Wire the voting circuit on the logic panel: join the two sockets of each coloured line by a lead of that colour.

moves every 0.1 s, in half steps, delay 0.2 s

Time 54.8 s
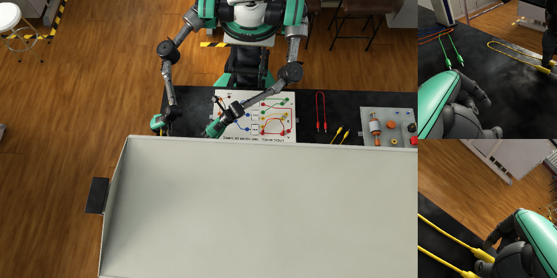C566 R407844411500600499400500504006t515533625i515564626m507544574r491540566l479539560e423795495 L467833405457585530556500583019t515477625i515429626m507456574r490460566l478461560e569803462

R503498500t500505500i501493500
Rt500504498i500494498
Rt500508497i501490496m500500498r500500498l500500498
Rt501513495i502486494m500500497r500500497
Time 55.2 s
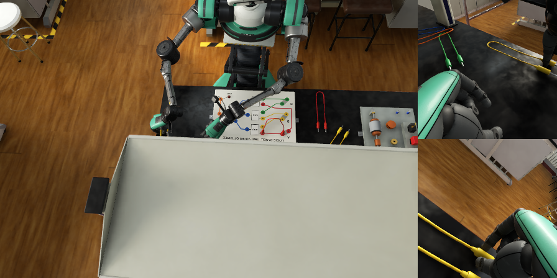C566 R407844411500600499400500504001t515536625i516560627m507544574r491540566l479539560e423795495 L467833405457585530556500583019t515477625i515429626m507456574r490460566l478461560e569803462

Rt501515495m500500497l501500497
Rt502515495m500500497r500500497
Rm500500497r499500497l501501497
Ri502487496m500500497
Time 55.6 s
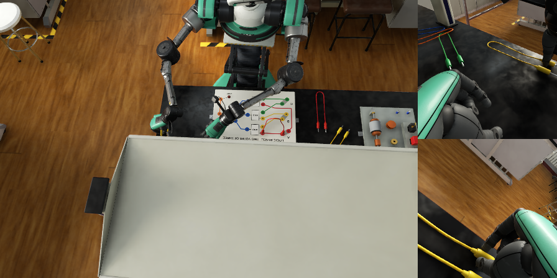C566 R407844411500600499400500504000t515536625i516558625m507544572r491540564l479539558e423795495 L467833405457585530556500583019t515477625i515429626m507456574r490460566l478461560e569803462

R499488502t502518493i503483494m500500497r500500497l500500498
R499474502m500500497l500500498
R502460501498498499500t502518493m500500497r500501497l500500498
R506450505497494498500i503482493m500500497l500501498
